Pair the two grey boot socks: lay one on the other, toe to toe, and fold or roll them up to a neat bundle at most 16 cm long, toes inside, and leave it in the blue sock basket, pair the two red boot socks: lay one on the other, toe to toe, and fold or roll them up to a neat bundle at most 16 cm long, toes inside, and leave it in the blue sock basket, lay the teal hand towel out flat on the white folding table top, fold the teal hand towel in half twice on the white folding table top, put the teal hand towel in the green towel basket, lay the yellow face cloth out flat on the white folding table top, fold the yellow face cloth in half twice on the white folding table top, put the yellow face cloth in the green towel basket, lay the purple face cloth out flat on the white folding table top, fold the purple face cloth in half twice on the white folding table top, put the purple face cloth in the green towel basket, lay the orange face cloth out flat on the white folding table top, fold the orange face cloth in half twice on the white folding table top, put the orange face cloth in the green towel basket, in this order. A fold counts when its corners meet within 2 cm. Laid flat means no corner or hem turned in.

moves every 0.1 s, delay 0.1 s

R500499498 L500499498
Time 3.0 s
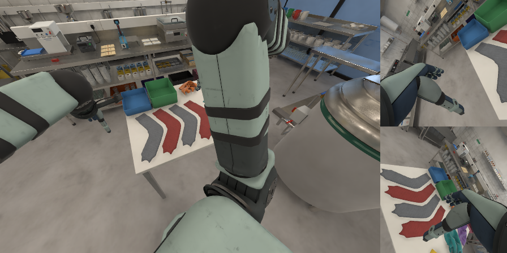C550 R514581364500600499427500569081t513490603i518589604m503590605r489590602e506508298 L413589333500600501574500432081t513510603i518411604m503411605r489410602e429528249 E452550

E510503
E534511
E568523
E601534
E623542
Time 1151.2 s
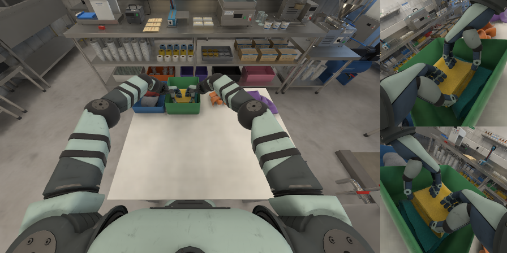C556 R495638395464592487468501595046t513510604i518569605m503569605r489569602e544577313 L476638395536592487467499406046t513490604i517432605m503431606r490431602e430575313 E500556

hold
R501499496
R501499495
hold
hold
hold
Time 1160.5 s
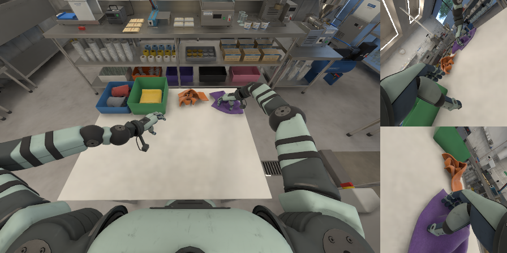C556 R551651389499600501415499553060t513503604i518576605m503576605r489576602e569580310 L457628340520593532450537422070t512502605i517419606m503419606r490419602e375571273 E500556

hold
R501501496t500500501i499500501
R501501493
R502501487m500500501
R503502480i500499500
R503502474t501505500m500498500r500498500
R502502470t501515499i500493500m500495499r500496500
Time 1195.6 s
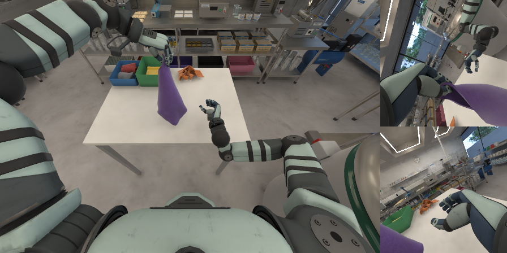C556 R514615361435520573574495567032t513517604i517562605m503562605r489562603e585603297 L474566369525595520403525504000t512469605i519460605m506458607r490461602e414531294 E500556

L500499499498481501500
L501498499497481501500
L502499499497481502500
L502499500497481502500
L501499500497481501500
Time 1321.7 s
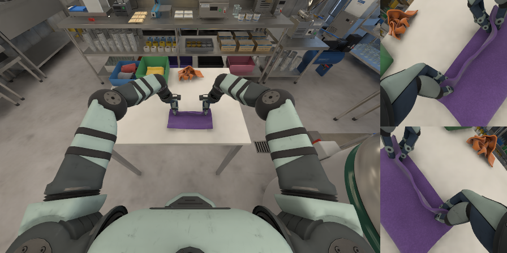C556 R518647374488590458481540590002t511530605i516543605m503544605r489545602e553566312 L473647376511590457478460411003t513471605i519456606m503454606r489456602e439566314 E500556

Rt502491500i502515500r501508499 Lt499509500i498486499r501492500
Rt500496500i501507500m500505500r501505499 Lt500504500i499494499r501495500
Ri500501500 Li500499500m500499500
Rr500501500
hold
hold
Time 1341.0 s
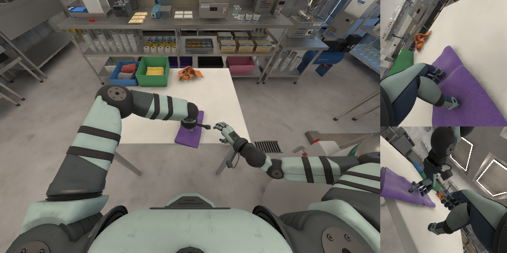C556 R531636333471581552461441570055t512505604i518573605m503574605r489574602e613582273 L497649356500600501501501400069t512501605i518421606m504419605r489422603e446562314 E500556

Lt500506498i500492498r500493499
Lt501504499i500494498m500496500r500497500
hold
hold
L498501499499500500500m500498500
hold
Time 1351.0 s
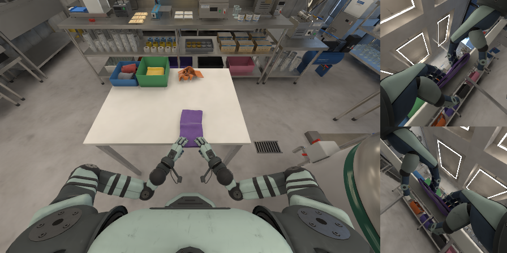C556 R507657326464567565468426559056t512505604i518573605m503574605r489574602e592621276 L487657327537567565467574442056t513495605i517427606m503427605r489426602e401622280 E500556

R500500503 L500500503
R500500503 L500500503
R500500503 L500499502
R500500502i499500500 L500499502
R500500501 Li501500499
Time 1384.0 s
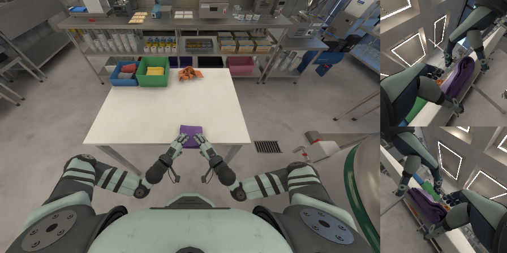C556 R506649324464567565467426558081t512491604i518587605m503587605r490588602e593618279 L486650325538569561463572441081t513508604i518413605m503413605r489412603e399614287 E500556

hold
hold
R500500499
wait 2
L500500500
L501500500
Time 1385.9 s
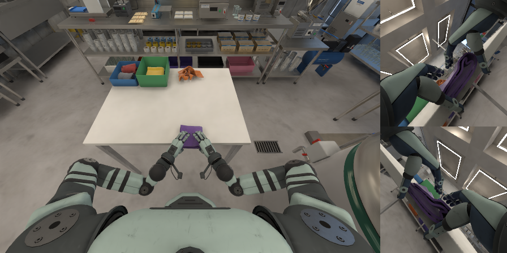C556 R506651330464567565468426559081t512491604i518587605m503587605r490588602e591618281 L488651330537567564467574442081t513508604i518413605m503413605r489412603e401618284 E500556

R498495508 L502495508
R498496505 L502495505
R499497502 L502497502
L501498500
hold
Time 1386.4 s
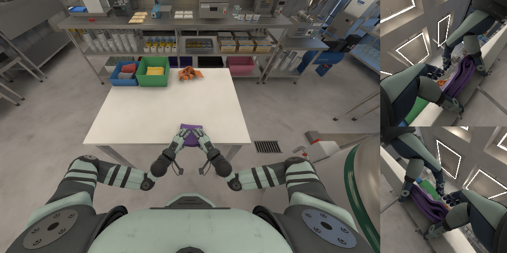C556 R505649333464567565469425559081t512491604i518587605m503587605r490588602e591616283 L489649333537567564467574442081t513508604i518413605m503413605r489412603e401616286 E500556

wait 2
R500498499t500503501i500494501m500496501r500496500 L500498499t500495500i500504500m500504500r500502500
R499498498t500505501i500492501m500494501r500494500 L500498498t500493500i500506500m500506500r500504500
R499497498r500494500 L500497498t500494500i500506500
R499497498t500505500i500495500m500496500r500494500 L501497498t500494500i500506500m500506500r500504500
R500497498t500504500i500496500m500496500r500494500 L501497498t500494500i500506500m500506500r500504500
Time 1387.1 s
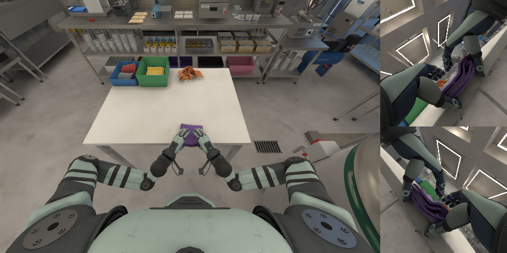C556 R504648333464567565468425559072t513496605i518580606m503582606r490582602e591616283 L489648333537567564467574442071t513502604i518419605m504418605r489415603e401616287 E500556

R500497498500500499500i500496500m500496500r500494500 L501497498t499494500i500506500m500505500
Rt500504500i500496500m500496500r500494500 L500497498t500494500i500506500m500505500r500504500
R499497498t500504500i500496500m500496500r500494501 L500497498t500494500i500506500m500505500r500504500
R499496498i500496500m500496500r500494501 L500497498500499501500t500494500i500506500m500505500r500504500
R499496498t500503500i500496500m500495500r500495500 L500496498t500495500i500506500m500505500r500504500
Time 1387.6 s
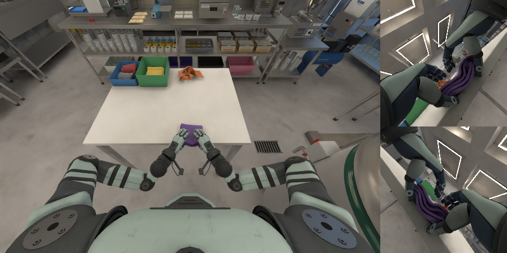C556 R504647332465567565468426559060t513502605i518573606m503576606r490572602e591616283 L489647332537567565467574442053t513493604i518429605m504426605r489421603e401616287 E500556

R500496498t500503500i500496500m500495500r500495500 L500496498t500495500i500505500m500505500r500504500
R500496498t500503500i500496500m500495500r500495500 L500496498t500495500i500505500m500505500r500504500
Rt500503500i500495500m500495500r500495500 Li500505500m500505500r500504500
R500500498t500504500i500495500m500495500r500495500 L500500498t500496500i500505500m500505500r500504500
R501502497i500495500m500494500r500495500 L500501497t500497500i500505500m500505500r500505500
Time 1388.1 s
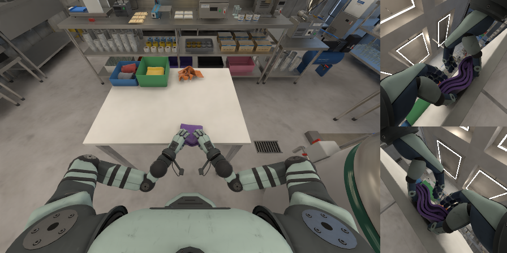C556 R504646332465567565468426559050t513506605i518567606m503569606r490565602e591615283 L489646332536567565467574442039t513487604i518437605m504434605r489427602e401616287 E500556

Rt500504500i500495500m500494500r500495500 L500502497t500497500i500504500m500505500r500505500
R500502497t500504500i500495500m500494500r500495500 L500502497t500497500i500504500m500505500r500505500
R500502497t500504500i500494500m500494500r500495500 L499502497t500497500i500504500m500505500r500505500
R500502497t500505500i500494500m500494500r500495500 L499501497t500496500i500504500m500504500r500505500
R501501497t500505500i500494500m500494500r500495500 L499501497i500504500m500505500r500506500
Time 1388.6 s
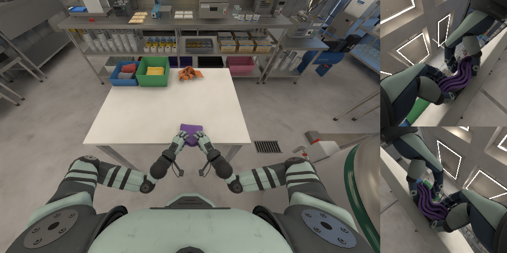C556 R504647331465567565468426559036t513511605i518559606m503560606r490557602e591616283 L489647331536567565467574442028t513483604i518443605m504441605r490435603e401617286 E500556

R501502497t500505500i500494500m500494500r500495500 L499502497t500496500i500504500m500504500r500506500
R501502497t500506500i500494500m500494500r500495500 L499502497t500496500i500504500m500505500r500506500
Rt500506500i500494500m500494500r500495500 L499502498t500496500i500505500m500505500r500506500
R501501498t500507500i500494500m500494500r500494500 L499502498t500496500i500505500m500505500r500506500
R501502498t500507499i500494499m500493499r500494500 L499502497t500496500i500505500m500505500r500506500
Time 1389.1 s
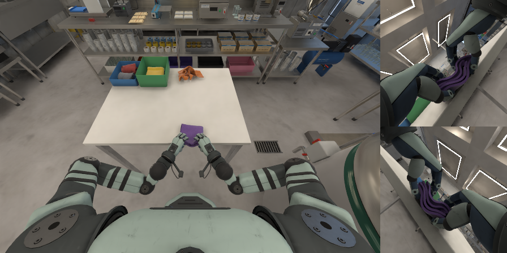C556 R505648330465567565468426559020t513518605i518550606m503551606r490550603e591617282 L488648330536567565467574442017t513478604i518449605m504448605r490443603e401617286 E500556

R501502497t500507499i500493499m500493499r500494500 L499501497t500495500i500506500m500505500r500506500
R501501497t500507499i500493499m500493499r500494499 L499501497t500495500i500506500m500505500r500506500
R501501497m500493499r500493499 L499502498t500494499i500507499m500506499r500506499
R501502498500501500500t500502500i500492499m500492499r500493499 L499502498t500492499i500509498m500506499r500506499
R501502498t500504500i500496499 Lt500496499i500505499m500507499r500506500
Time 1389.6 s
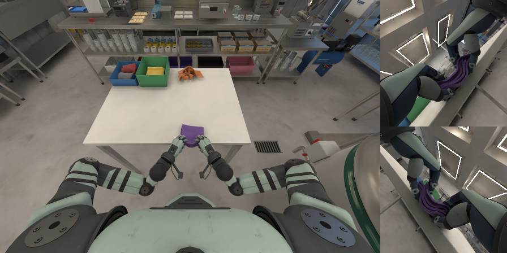C556 R505649329465567566468426559012t513521605i518547606m503545607r489543603e591617282 L488649329536567565467574442011t513476605i518453607m504453606r489452602e401618285 E500556

Rt500510498i499493498m501495497 Lm500507499r500505500
R501502498t500517496i499491497m501494496 L499501499m500508499r500506500
Rt501520495i499489496m501493496 L499501498500500500500t500491498i499507498m500503498r500506499
R502502498r501496498 Lt500486497i499509497m500504497
Lt500482495i498511496m500505496
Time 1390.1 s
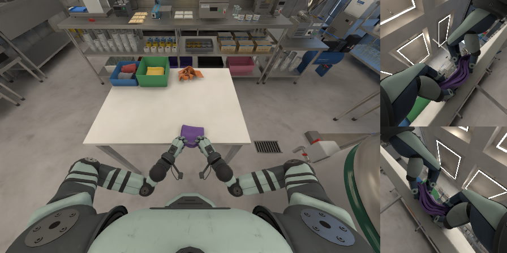C556 R505649329465566566468425558010t513522605i519544606m503544607r489541603e591618281 L488649329537567565467575442011t513478606i518455606m503456607r489458603e401618285 E500556

Ri497490496 L498502499t501481495i498511496
hold
Lt501483495r501504498
hold
Ri499488496 L498500500i500512496
R501499499499500499500 L499497500
R501494500498500499500 L499492500498500501500
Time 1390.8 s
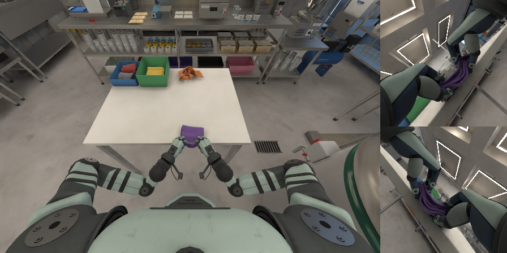C556 R505649329465567566468425558010t513523605i518545606m503544607r489541603e591618281 L488649329537567565467575442009t513476605i518455606m503455606r489459603e401618285 E500556

R501485502495500500500 L499483502496500500500
R500476505494500500500 L500474505495500500500
R500468509492500500500 L500467509493500501500e490476510
R499464513491500500500m500493497 L500464512491500501500
R499463516491500500500e513460514 L499463516491500500500
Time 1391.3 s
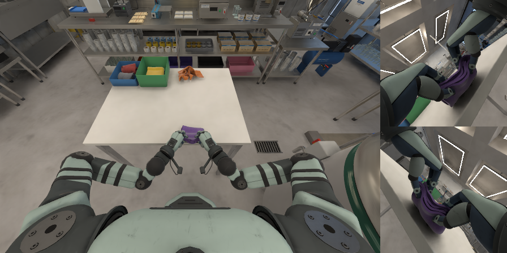C556 R505638331465573559468432566009t513522605i519544606m503543607r489539602e594611285 L488638331536573558466568435008t514476605i519456606m503456606r489460602e398612288 E500556

R498465519492499500500e515453512 L500465519492501500500
R497467521492499500500e512443513 L500468521493501500500
R498469522492500500500t501518495e506434514 L498470522493500501500e490433509
R499473523494500500500e500442511 L496474523494500501500e495439506
R499474525e496456508 L495475525496500501500e498467503
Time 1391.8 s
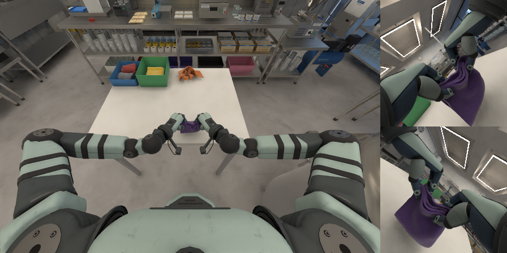C556 R504621342465580549468441574008t513522605i518543606m502542607r489539602e599585292 L488621343536580548466560427008t513477605i519456606m503456606r489461602e392585295 E500556

R498476527498500499500 L496476527497500500500
R497477529498500499500 L496477529e507467505
R497478530 L497478531e510468507
R497479531 L497479532499500501500e508480505
R496480532499500500500m501494497 L496481531
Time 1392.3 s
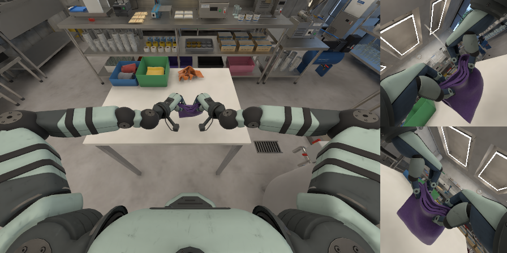C556 R503609358465581546468443576008t513522605i518543606m502542607r489538602e596567296 L486609358537581546466557425008t513477605i519456606m503456606r489461602e393567296 E500556

R495480533 L495480533
R494483532e484494510 L495484532
R494483533e483498511 L495483532
R495485532 L495485532
R495484533 L495484533500499500500
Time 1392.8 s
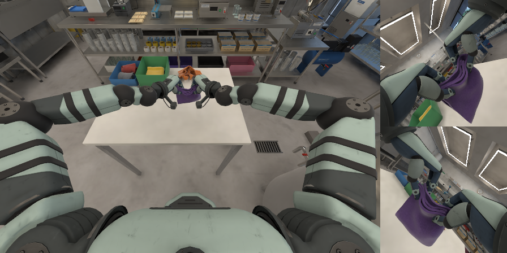C556 R501600376465582545468444576008t513522605i518543606m502542606r489538602e588562300 L484599376536582545466557425008t513477605i519456606m503456606r489461602e397562299 E500556

R494485533 L494486533
R493485533 L494486533
R493486534 L493487534
R493487534 L493487535
R493488534 L493488535
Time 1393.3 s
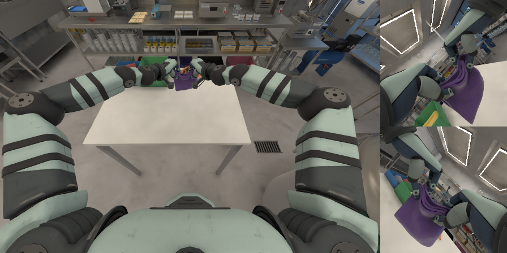C556 R498593395465582545468444577008t513522605i518543606m502542606r489538602e577559306 L480593395536582545467556424008t513477605i519456606m503457606r489461602e405559303 E500556

R492488534501500500500 L493489534e525505514
R493490532 L494491532
R494492527 L494493528
R496494519 L496494519
R497496511 L497496511
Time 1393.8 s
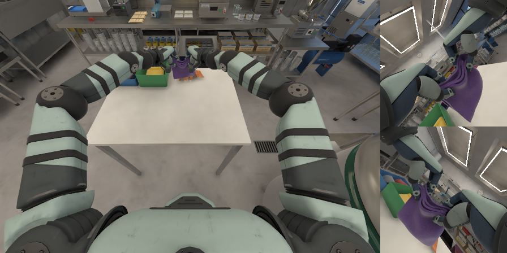C556 R494588411465582545468444576008t513522605i518543606m502542606r489538602e559560311 L477588412536582545467556424008t513477605i519456606m503457606r489461602e417560308 E500556

R499497504
R500498500 L500498500
hold
hold
hold
hold
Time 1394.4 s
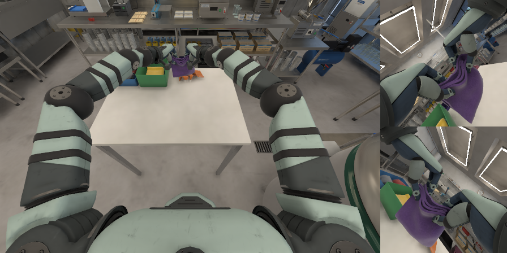C556 R493588414465582545468444576008t513522605i518543606m502542606r489538602e554560312 L476588414536582545467556424008t513477605i519456606m503457606r489461602e420560310 E500556

R501499497
L501499497
hold
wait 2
R501499497 B501501500
B506506500
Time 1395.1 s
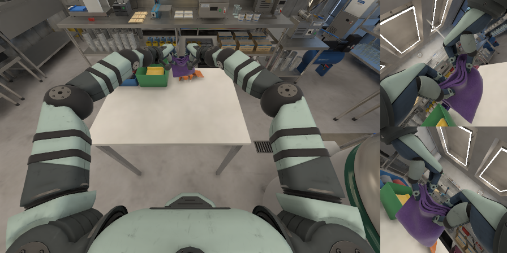C556 R493588414465582545468444576008t513522605i518543606m502542606r489538602e554560312 L476588414536582545467556424008t513477605i519456606m503457606r489461602e420560309 E500556

B514513500
B522520500
B530526500
B536531499
R499499499 B541536499
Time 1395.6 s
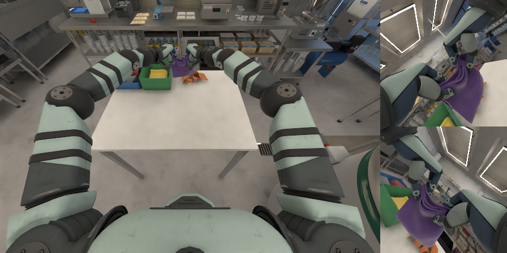C556 R493588414465582545468444576008t513522605i518543606m502542606r489538602e555561310 L476588415536582545467556424008t513477605i519456606m503457606r489461602e422560308 E500556

B544540499
B548543499
B549544499
B550545500
B548543500
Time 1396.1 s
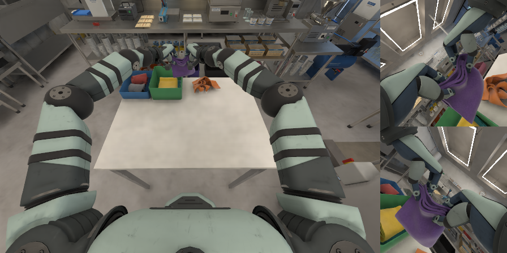C556 R493588414465582545468444576008t513522605i518543606m502542606r489538602e556560309 L476587414536582545467557424008t513477605i519456606m503457606r489461602e422560307 E500556

B546541500
B543538499
B537534499
B531528500
B524522500
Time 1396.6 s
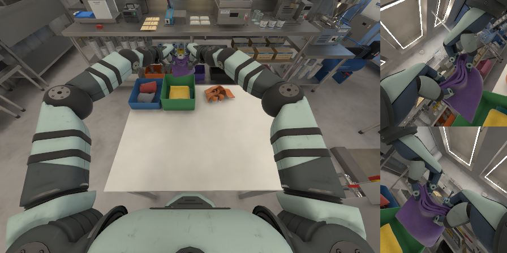C556 R494588413465582545468444576008t513522605i518543606m502542606r489538602e557560309 L477588414536582545467556424008t513477605i519456606m503457606r489461602e422560307 E500556

B517515500
B509508499
hold
hold
hold
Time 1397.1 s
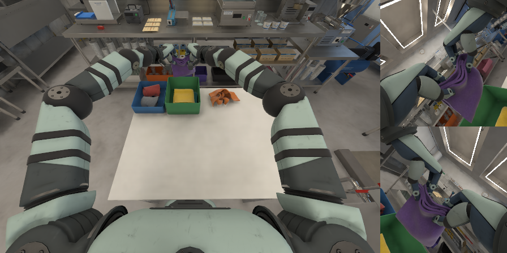C556 R494588413465582545468444576008t513522605i518543606m502542606r489538602e555560311 L477587413536582545467556424008t513477605i519456606m503457606r489461602e420559309 E500556

hold
hold
hold
hold
hold
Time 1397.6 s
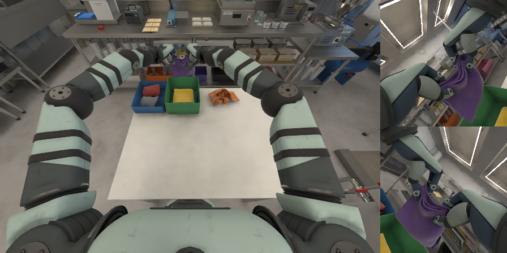C556 R494588414465582545468444576008t513522605i518543606m502542606r489538602e554560311 L476588414536582545467556424008t513477605i519456606m503457606r489461602e420560309 E500556

hold
hold
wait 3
R500501498 L500501498
R500505498500501500500 L500505499501501500500
R499510498501502500500 L499511500501502500500
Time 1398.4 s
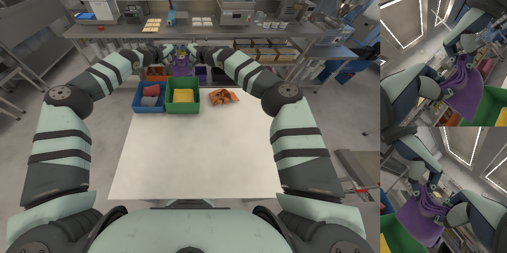C556 R493588414465582545468444576008t513522605i518543606m502542606r489538602e554560312 L476588414536582545467557424008t513477605i519456606m503457606r489461602e420560310 E500556

R497515499502503500500 L499515501501503500500
R497519499502504500500 L498519501502504500500
R496521498502504501500 L498522501502504499500
R497522498502504501500 L498522501502504499500
R497523498501504500500 L499522500502504500500t500482495
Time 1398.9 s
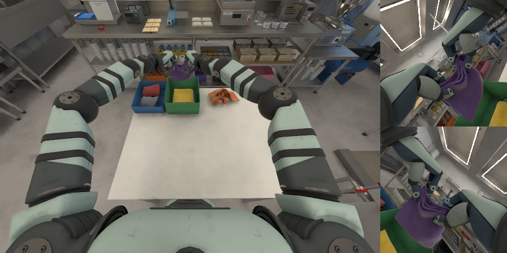C556 R492596414467580550473442576008t512522605i518543606m502542606r489538602e554565312 L475597415539580545463559428008t514477605i519456606m503457606r489461602e420566310 E500556

R498522498501504500500 L499523500501504500500
R498522497501504500500 L498523500501504500500
R498521497501504500500 L499521500501504500500
R498517498501503500500 L499517500501503500500
R499512498501502500500 L500511499501502499500
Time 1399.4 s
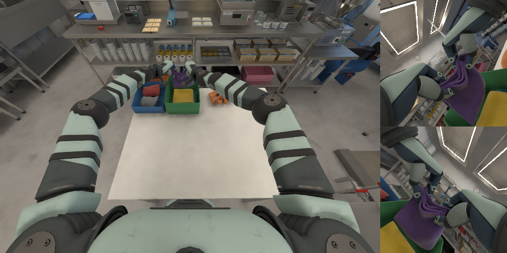C556 R491609414471580553478440577008t512522605i518543606m502542607r489539602e552571313 L474609416542579544458560432008t514477606i519456606m503457606r489461602e423575312 E500556

R500507498501502500500 L500506498
R501502498 L500502498501501500500
hold
hold
hold
